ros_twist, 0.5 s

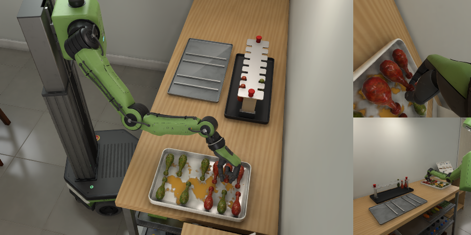R 586 -597 39, -18 -51 -84, 94 -33 -1, 7, tips 15 30 124, 16 61 125, 6 44 70, -10 40 61. Base. Camera 351 -1310 1200, 4 67 -74, 100 -8 -1

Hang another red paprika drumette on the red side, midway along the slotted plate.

twist: {linear: {x: 0.020, y: 0.059, z: 0.086}, angular: {x: 0.06, y: -0.03, z: -0.01}}
gripper: {position: 0.000}
thumb: {thumb_x: 0.000, thumb_y: 0.000, thumb_z: 0.000}
index: {index_x: 0.000, index_y: 0.000, index_z: 0.000}
middle: {middle_x: 0.000, middle_y: 0.000, middle_z: 0.000}
ring: {ring_x: 0.000, ring_y: 0.000, ring_z: 0.000}
cmd_vel: {linear: {x: 0.000, y: 0.000}, angular: {z: 0.000}}
